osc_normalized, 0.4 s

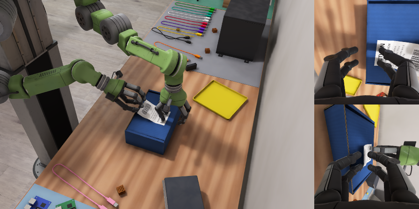R 458 -7 120, 84 24 -49, 49 8 87, 13, tips 18 -19 145, 18 10 145, -18 10 144, -18 -18 148. L 593 7 95, 8 1 -100, -99 -10 -8, 48, tips 18 36 145, 18 -28 145, -18 -29 145, -18 36 144. Base. Camera 827 -660 891, -29 63 -72, 90 44 3

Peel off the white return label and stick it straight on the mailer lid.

[-0.005, -0.002, 0.002, 0.000, 0.000, 0.000, 0.44, -0.002, -0.035, 0.008, 0.000, 0.083, 0.006, 0.000, 0.083, 0.006, 0.000, -0.088, 0.001, -0.004, -0.002, 0.003, 0.000, 0.000, 0.000, 0.14, 0.000, 0.019, 0.009, 0.000, -0.026, 0.006, 0.000, -0.030, 0.008, 0.000, 0.023, 0.003, 0.000, 0.000, 0.000]
